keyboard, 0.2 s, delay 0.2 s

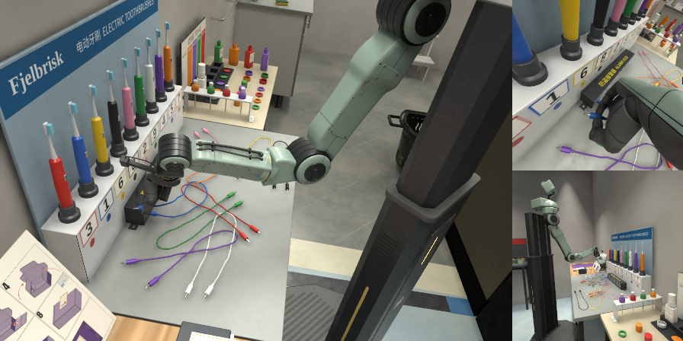R -218 724 736, -25 93 -27, -12 25 96, 0, tips 22 42 128, 25 68 131, 8 54 75, -13 52 68. Base. Camera 844, 7 60 80, 99 -11 0

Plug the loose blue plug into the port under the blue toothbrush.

> a6 f9 s8 k1 e6
